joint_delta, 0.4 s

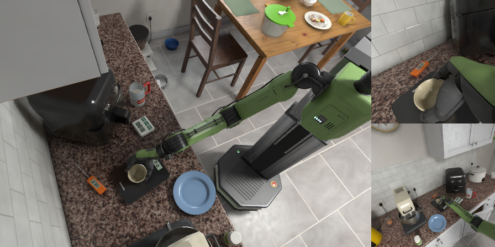R joints 38 21 61 -48 79, 742 -395 60, 66 26 -71, 36 -93 -1, 70, tips 15 7 124, 20 96 127, 4 90 126, -13 91 122. Torso joints 767. Camera 870 -135 1004, -42 -27 -87, -71 70 12

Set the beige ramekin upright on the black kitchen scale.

R498499489514498499t500499500i500501500m500501500r500501500
